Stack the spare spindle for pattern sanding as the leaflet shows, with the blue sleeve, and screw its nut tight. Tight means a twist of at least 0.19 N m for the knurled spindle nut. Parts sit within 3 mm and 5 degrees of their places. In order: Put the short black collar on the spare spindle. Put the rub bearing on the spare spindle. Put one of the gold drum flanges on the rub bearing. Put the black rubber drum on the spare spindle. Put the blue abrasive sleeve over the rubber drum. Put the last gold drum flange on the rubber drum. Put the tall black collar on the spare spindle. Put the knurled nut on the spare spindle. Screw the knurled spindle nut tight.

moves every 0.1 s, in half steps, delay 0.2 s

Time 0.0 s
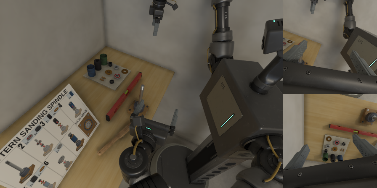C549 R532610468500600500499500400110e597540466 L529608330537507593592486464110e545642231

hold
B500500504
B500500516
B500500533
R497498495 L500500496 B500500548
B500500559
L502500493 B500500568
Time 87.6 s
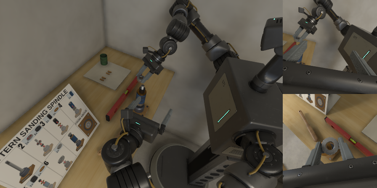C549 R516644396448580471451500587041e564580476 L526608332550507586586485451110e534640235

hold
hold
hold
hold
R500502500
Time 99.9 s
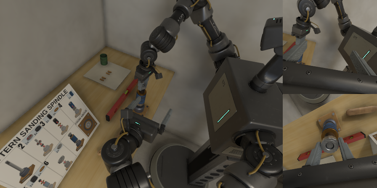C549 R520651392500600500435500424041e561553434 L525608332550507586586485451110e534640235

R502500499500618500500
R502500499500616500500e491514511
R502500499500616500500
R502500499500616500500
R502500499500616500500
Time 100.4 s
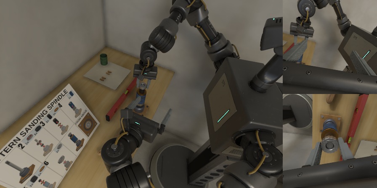C549 R520652392500600501401500516041e558557438 L525608332550507586586485451110e534640235

R501500497500616500500e491516511
R501500497500616500500
R501500497500616500500
R502500499498616501500
R502500499498616501500e492514510
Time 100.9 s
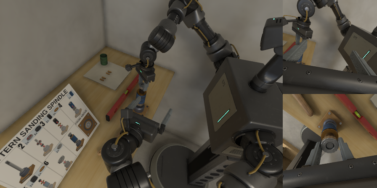C549 R520652392500600500462500592041e555562441 L526608332550507586586485451110e534640235

R502500499500618500500
R502500499500618500500
R502500499500618500500e495510503
R502500499500616500500e503496498
R502500499500616500500
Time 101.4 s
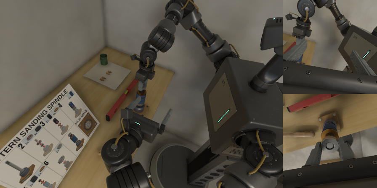C549 R520652392500600500559500581041e553566443 L525608332550507586586485451110e534640235

R502500499500618500500e500500500
R502500499497618499500e502496499
R502500499498616501500
R500500500500616500500e495508503
R500500500500616500500e501498497
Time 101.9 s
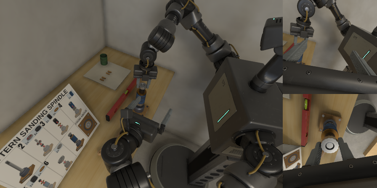C549 R520652392500600500600500493041e553565443 L525608332550507586586485451110e534640235

R500500500500618500500
R502500499500616500500e497506502
R502500499500618500500
R502500499500592500500
R502500499500550500500
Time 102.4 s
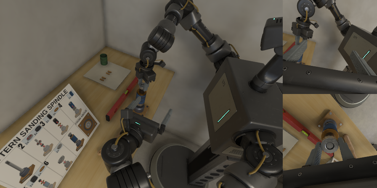C549 R520652392500600500546500411041e553567443 L525608332550507586586485451110e534640235

hold
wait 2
R502500499500500500515
R502500499500500500509
hold
hold
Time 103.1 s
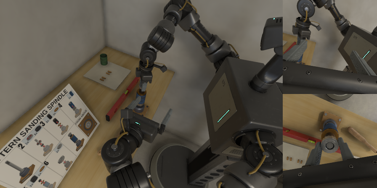C549 R520652392500600500516500401041e551568444 L525608332550507586586485451110e534640235

hold
hold
R498500501500476500500
R498498501500432500500e508486497
R500498500500398500500
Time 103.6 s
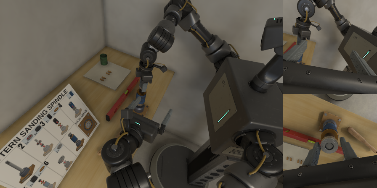C549 R520652392500600500516500401050e551568444 L526608332550507586586485451110e534640235

R502498499500386500500
R502500499500384500500e510482493
R500500500500382500500
R500500500500384500500
R500500500500384500500e512482492
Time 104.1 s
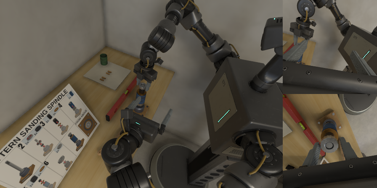C549 R520652392500600500582500443050e553565443 L526608332550507586586485451110e534640235

R500500500500384500500
R500498500500384500500
R500500500500384500500e512482492
R501500502500384500500
R501500502500384500500
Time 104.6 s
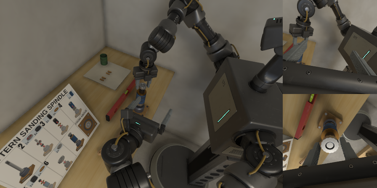C549 R520652392500600500592500540050e556561440 L526608332550507586586485451110e534640235

R500498500500384500500e512482489
R500498500500382500500
R502500499500382500500
R502500499500384500500e513482487
R500500500500384500500
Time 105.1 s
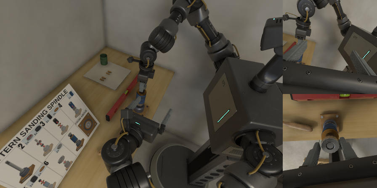C549 R520652392500600500514500599050e558556437 L526608332550507586586485451110e534640235

R501500502500384500500e505492494
R501500502500384500500
R498500501499384498500
R498498501499384498500e499502503
R500498500500384500500
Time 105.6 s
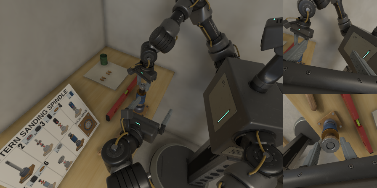C549 R520652392500600501423500564050e560554435 L526608332550507586586485451110e534640235

R500500500498386501500e497504507
R500500500500384500500
R500500500500384500500
R500500500500384500500
R502500499500384500500
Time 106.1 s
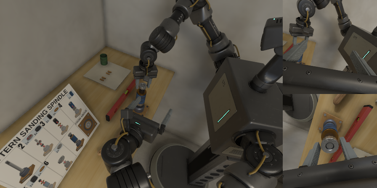C549 R520652392500600500405500468050e560553434 L526608332550507586586485451110e534640235

R501500502500408500500
R501500502500452500500
hold
hold
R500498500500500500475
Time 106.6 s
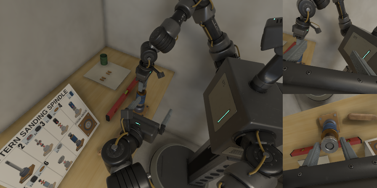C549 R520652392500600500458500409050e562551432 L526608332550507586586485451110e534640235

hold
hold
hold
hold
hold
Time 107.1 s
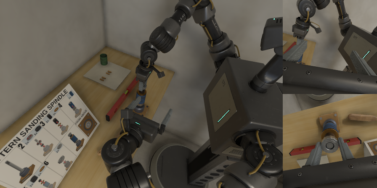C549 R520652392500600500459500409041e562551432 L526608332550507586586485451110e534640235

R502500499500524500500
R502500499500568500500
R502500499500602500500
R502500499500616500500
R502500499500616500500
R502500499500616500500
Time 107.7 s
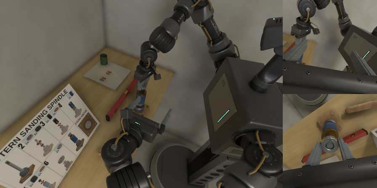C549 R520652392500600501427500432041e561552433 L525608332550507586586485451110e534640235

R502500499498616501500e490516514
R502500499498618501500
R502500499500616500500
R502500499500616500500
R502500499500616500500e491516511
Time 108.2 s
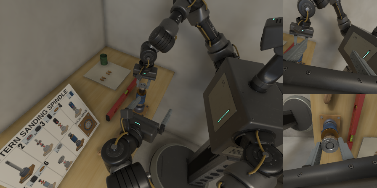C549 R520652392500600500404500526041e558557438 L525608332550507586586485451110e534640235

R502500499500616500500
R502500499500616500500
R502500499500616500500
R502500499500616500500e491514508
R502500499500616500500
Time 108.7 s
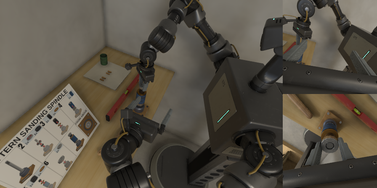C549 R520652392500600500472500596041e556561441 L525608332550507586586485451110e534640235

R502500499500618500500
R502500499500618500500
R502500499500616500500e492514506
R502500499500616500500e500500500
R502500499500616500500e503494498
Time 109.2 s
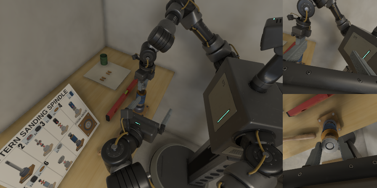C549 R520652392500600500567500574041e553566443 L525608332550507586586485451110e534640235

R502500499500616500500
R500500500500616500500e498504501
R500500500500618500500e502496499
R500500500500618500500
R500500500500616500500e497506502
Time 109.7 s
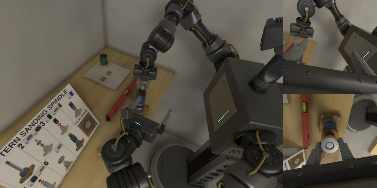C549 R520652392500600500598500483040e553566443 L525609332550507586586485451110e534640235

R500500500500616500500e503496498
R502500499500616500500
R502500499500592500500e498502501
R502500499500548500500
hold
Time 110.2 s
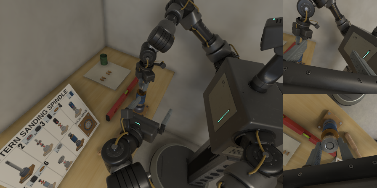C549 R520652392500600500536500407040e553566443 L526608332550507586586485451110e534640235

R502500499500502500500
hold
R502500499500500500514
R502500499500500500510
hold
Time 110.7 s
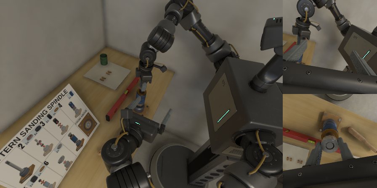C549 R520652392500600500516500401040e552567443 L525608332550507586586485451110e534640235

hold
R500500500500492500500
R500500500500454500500
R500500500500412500500
R501500502500390500500e510482493
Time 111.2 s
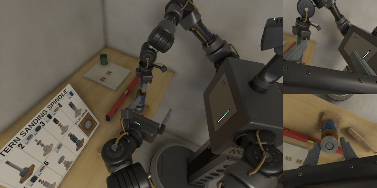C549 R520652392500600500520500402050e552567443 L526608332550507586586485451110e534640235

R501500502500384500500
R500498500500384500500
R500498500500382500500e510482490
R500500500500384500500
R500500500498384501500
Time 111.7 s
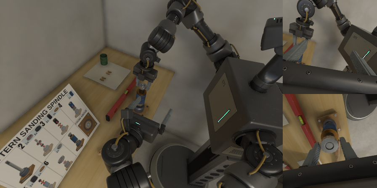C549 R520652392500600500592500460050e554563442 L526608332550507586586485451110e534640235

R500500500498384501500e512482492
R501498502500384500500
R503498501500384500500
R502500499500384500500
R500500500500384500500e511482485
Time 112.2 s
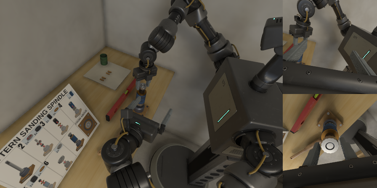C549 R520652392500600500582500557050e557559439 L526608332550507586586485451110e534640235

R500500500500382500500
R500498500498382501500
R500500500498384501500e513482487
R500500500500384500500e505492494
R501500502501384502500
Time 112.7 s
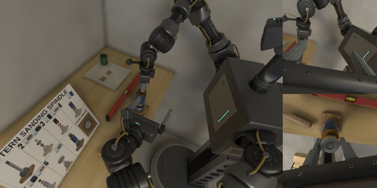C549 R520652392500600500494500600050e559555436 L526608332550507586586485451110e534640235

R500500500500384500500e498504504
R498498501500384500500
R500500500500384500500
R500500500500384500500e499502503
R500500500500384500500
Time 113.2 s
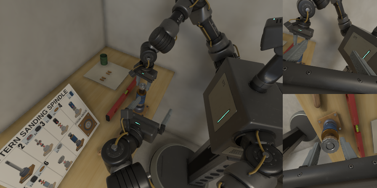C549 R520652392500600500412500548050e560554435 L525608332550507586586485451110e534640235

R500500500500384500500e496504505
R501500502500382500500
R501500502500382500500
R500498500500384500500
R500498500500390500500
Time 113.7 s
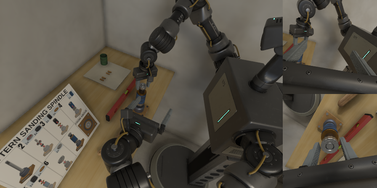C549 R520652392500600500413500450050e560554435 L525608332550507586586485451110e534640235

R500500500500428500500
hold
hold
R500500500500500500475
hold
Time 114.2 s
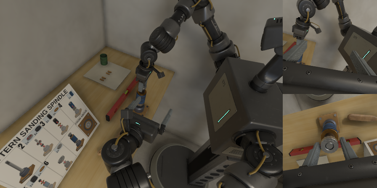C549 R520652392500600500459500409050e562551432 L526608332550507586586485451110e534640235

hold
hold
hold
hold
R500500500500508500500
R500500500500546500500
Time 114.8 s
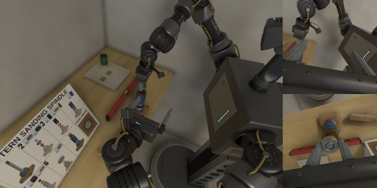C549 R520652392500600500459500409041e562551432 L526608332550507586586485451110e534640235

R500500500500588500500
R500500500500612500500
R502500499500616500500
R502500499500616500500
R502500499500614500500
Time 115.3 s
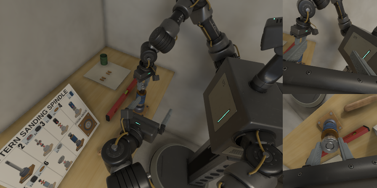C549 R520652392500600500420500439041e560554435 L526608332550507586586485451110e534640235

R502500499500616500500e492514513
R502500499498616501500
R502500499498616501500
R502500499500616500500
R502500499500616500500e491516508
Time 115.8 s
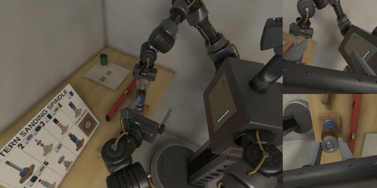C549 R520652392500600500407500536041e557558438 L525608332550507586586485451110e534640235

R502500499500616500500
R502500499500616500500
R502500499500616500500
R502500499500618500500e491514508
R502500499500616500500
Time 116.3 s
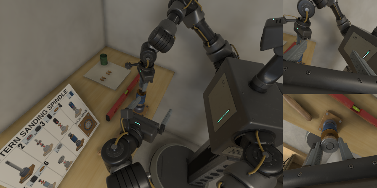C549 R520652392500600500481500598040e555563441 L525608332550507586586485451110e534640235

R502500499500616500500
R502500499500616500500
R502500499500616500500e498502501
R502500499498616501500e504494499
R502500499500618500500
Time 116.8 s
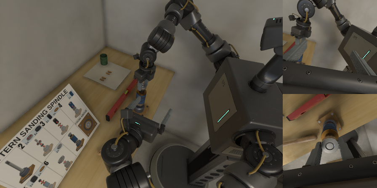C549 R520652392500600500573500568040e552567443 L525608332550507586586485451110e534640235

R502500499500618500500e500500500
R502500499500616500500e503494498
R502500499498616501500
R502500499500616500500e500500500
R502500499500616500500e503494498
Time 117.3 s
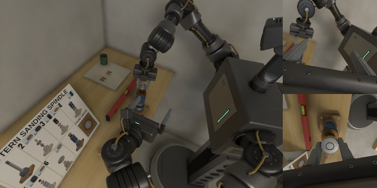C549 R520652392500600500596500473040e553566443 L525608332550507586586485451110e534640235

R502500499500616500500
R502500499500610500500
R502500499500572500500
hold
hold
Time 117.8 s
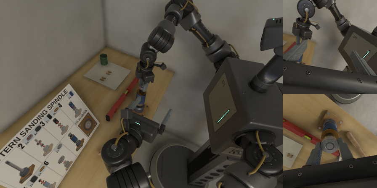C549 R520652392500600500530501404040e552567443 L525608332550507586586485451110e534640235

hold
hold
R502500499500500500514
R502500499500500500510
hold
hold
